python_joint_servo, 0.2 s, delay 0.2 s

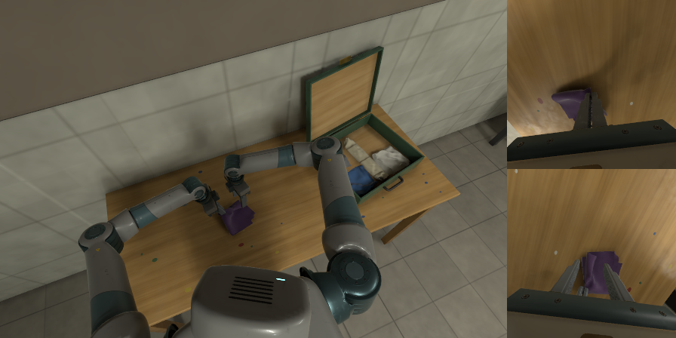R joints 77 29 -99 96 78 -76 -34, 585 -124 77, -4 1 -100, -97 -23 4, 57. L joints 69 19 -95 89 78 -64 -17, 575 -31 48, -4 -27 -96, 100 3 -5, 4. Torso joints 809. Base. Camera 45 -22 1168, 51 -17 -84, -37 -93 -4
right.servo_j([1.335, 0.508, -1.732, 1.677, 1.368, -1.326, -0.597])
right.gripper.move(0.057)
left.servo_j([1.213, 0.326, -1.656, 1.560, 1.356, -1.123, -0.295])
left.gripper.move(0.004)
torso.move(0.809)
base.move(0.000, 0.000, 0.000)

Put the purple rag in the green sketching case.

right.servo_j([1.295, 0.433, -1.752, 1.561, 1.369, -1.305, -0.564])
right.gripper.move(0.052)
left.servo_j([1.213, 0.326, -1.655, 1.562, 1.356, -1.123, -0.294])
left.gripper.move(0.003)
